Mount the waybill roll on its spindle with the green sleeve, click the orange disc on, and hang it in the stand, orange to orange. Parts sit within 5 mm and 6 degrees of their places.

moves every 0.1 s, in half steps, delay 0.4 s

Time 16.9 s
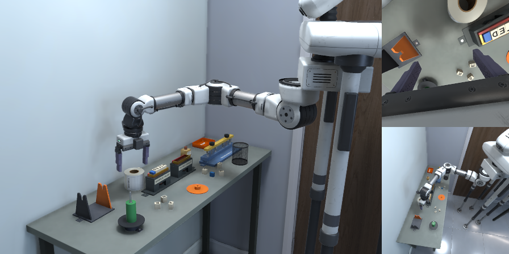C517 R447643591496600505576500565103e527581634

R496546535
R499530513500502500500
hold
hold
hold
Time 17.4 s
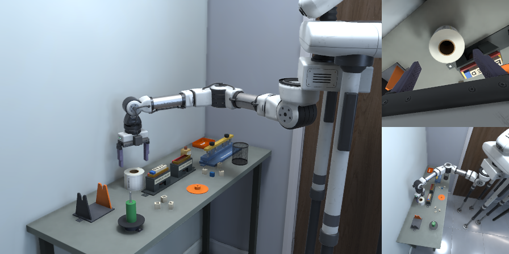C517 R445651615500600500579500561103e532586638

R498524499
R498548499
R501558498
R501550498
R500532500
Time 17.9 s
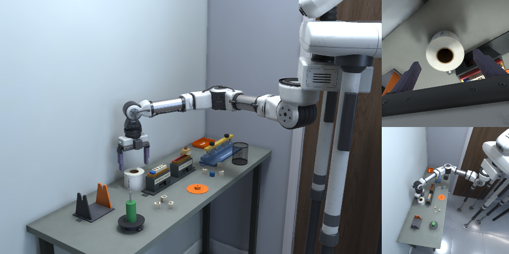C517 R445654617500600500580500560103e532588638

R500512500e503516499
Re502508501
hold
hold
R500500500500500500474
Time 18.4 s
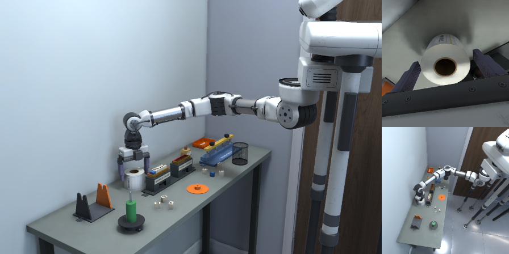C517 R445666617500600500580500560103e531593637

R500500500
hold
hold
hold
hold
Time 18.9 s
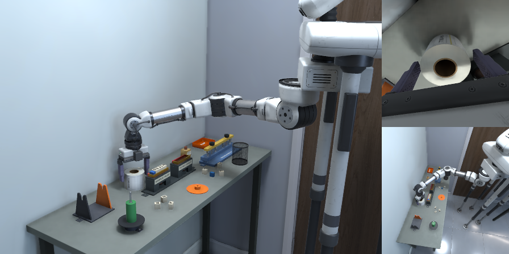C517 R445666617500600500580500560103e532594637

R500494500
R500470500502504501500
R500438500502510501500
R501408498504516500500
R501394494504520500500
R502396470506526501500
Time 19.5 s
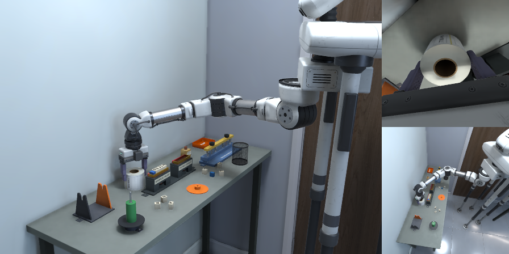C517 R445666617500600500580500560081e532594637

R504410445508530501500
R507436418508532501500
R509462399508534501500
R510480391508534501500
R509484388508534501500
